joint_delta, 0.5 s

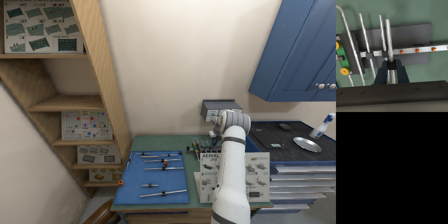R joints 22 53 75 1 52 -22, 671 -245 921, 0 1 -100, -1 -100 -1, 17. Torso joints 564. Base. Camera 13 148 1620, 86 -2 -51, -2 -100 0

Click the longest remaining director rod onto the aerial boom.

R520543463497492482483 B500500500
